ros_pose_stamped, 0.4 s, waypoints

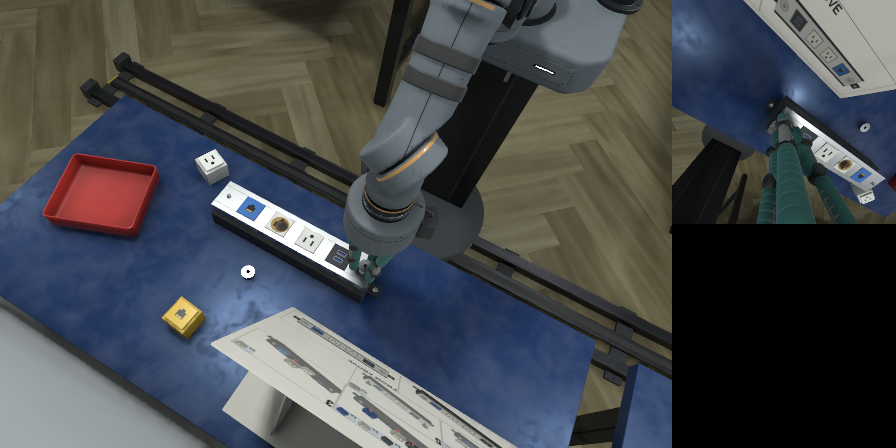R 606 -5 78, 1 0 -100, 99 -16 0, 22. Camera 916 53 751, -46 -18 -87, -49 87 8
pose: {position: {x: 0.6059, y: -0.0049, z: 0.0775}, orientation: {x: 0.761, y: 0.648, z: 0.004, w: 0.000}}
gripper: {position: 0.0221}

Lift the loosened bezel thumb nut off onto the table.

pose: {position: {x: 0.6056, y: -0.0039, z: 0.0796}, orientation: {x: 0.375, y: 0.927, z: 0.000, w: 0.003}}
gripper: {position: 0.0167}
